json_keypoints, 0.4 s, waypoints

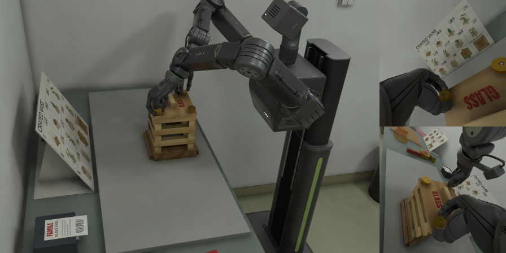R 402 -103 1058, -2 -1 -100, 78 62 -2, 33, tips 12 17 105, 21 61 105, 5 62 105, -9 34 50, -18 34 45. L 526 19 1055, -1 1 -100, -98 -20 1, 22, tips 13 -21 104, 20 -55 105, 5 -56 106, -8 -34 55, -18 -33 49. Base. Camera 770 1274 1788, -24 -82 -53, -97 25 5
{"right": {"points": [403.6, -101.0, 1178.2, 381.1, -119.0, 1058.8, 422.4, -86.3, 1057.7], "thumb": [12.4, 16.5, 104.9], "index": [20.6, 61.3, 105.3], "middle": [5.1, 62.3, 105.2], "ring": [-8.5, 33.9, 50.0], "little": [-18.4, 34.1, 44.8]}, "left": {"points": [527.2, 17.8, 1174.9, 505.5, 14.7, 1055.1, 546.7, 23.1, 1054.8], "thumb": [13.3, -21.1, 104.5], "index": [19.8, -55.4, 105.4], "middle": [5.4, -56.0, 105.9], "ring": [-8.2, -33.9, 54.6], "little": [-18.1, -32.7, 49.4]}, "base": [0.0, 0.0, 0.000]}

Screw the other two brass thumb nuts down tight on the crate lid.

{"right": {"points": [404.2, -102.4, 1178.9, 406.5, -129.0, 1059.0, 400.6, -76.7, 1058.9], "thumb": [12.6, 16.6, 104.9], "index": [20.6, 61.1, 105.3], "middle": [5.6, 62.1, 105.1], "ring": [-8.5, 33.7, 55.0], "little": [-17.8, 32.4, 49.3]}, "left": {"points": [526.0, 18.3, 1175.0, 517.4, 29.3, 1055.0, 534.5, 8.4, 1054.9], "thumb": [13.6, -32.3, 101.5], "index": [19.1, -49.2, 103.6], "middle": [5.0, -48.5, 102.7], "ring": [-8.2, -33.8, 51.7], "little": [-17.0, -32.8, 46.0]}, "base": [-0.5, -0.3, 0.000]}
